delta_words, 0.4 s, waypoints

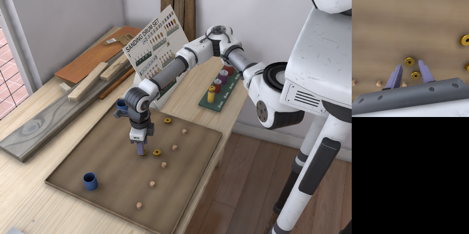R -111 901 763, 1 100 0, 15 0 99, 43. Base. Camera 952, 1 70 71, 100 -1 0

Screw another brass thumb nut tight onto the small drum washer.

R left 1 down 22 near 1 tipaway 0
